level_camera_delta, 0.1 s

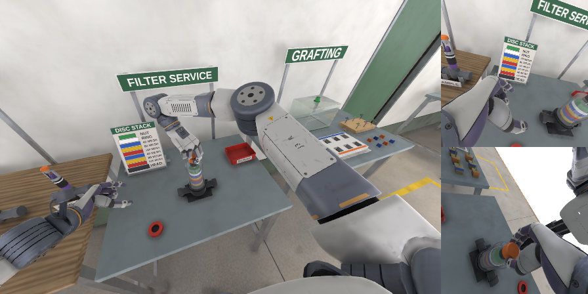R -112 411 414, -1 100 0, 83 1 -56, 28, tips 16 25 124, 23 69 125, 6 67 125, -10 43 56, -22 42 51. L -332 459 283, 59 64 48, 63 0 -77, 50, tips 15 -2 124, 15 -92 125, 6 -43 74, -10 -40 66, -22 -39 59. Base. Camera 649, 0 65 76, 100 0 0

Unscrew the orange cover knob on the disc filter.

R503498501500504499487t500499500i500501500m500501500r500500500l500500500 L501500500500500500500t500500500i500500500m500500501r500500500l500500500 B500500500
